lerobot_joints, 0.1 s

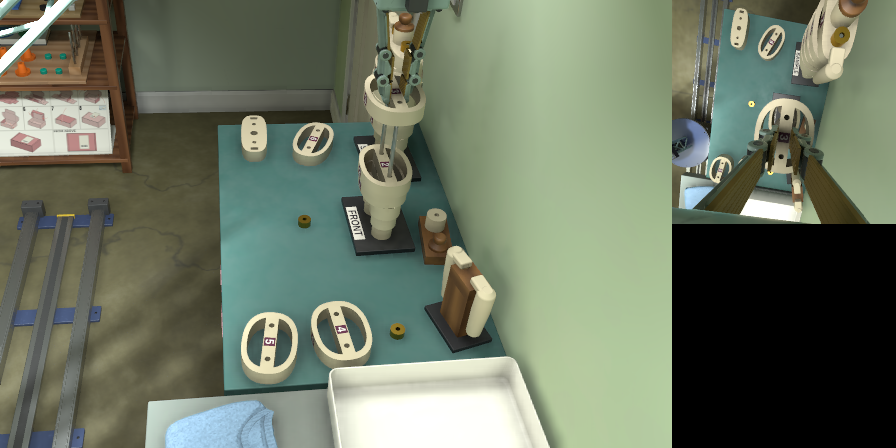R joints 8 51 55 0 74 -61, 1015 -138 330, -1 0 -100, 80 -60 0, 21. Torso joints 152. Base. Camera 86 -809 1010, 57 48 -66, 68 -73 7
{"j1.pos": 7.9, "j2.pos": 50.8, "j3.pos": 55.4, "j4.pos": -0.3, "j5.pos": 74.1, "j6.pos": -61.1, "grip.pos": 12, "t1.pos": 152.0, "forward.pos": 0.0, "left.pos": 0.0, "turn_left.pos": 0.0}

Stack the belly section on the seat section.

{"j1.pos": 7.9, "j2.pos": 51.7, "j3.pos": 58.0, "j4.pos": -0.3, "j5.pos": 70.4, "j6.pos": -61.0, "grip.pos": 6, "t1.pos": 151.9, "forward.pos": 0.1, "left.pos": 0.0, "turn_left.pos": 0.0}
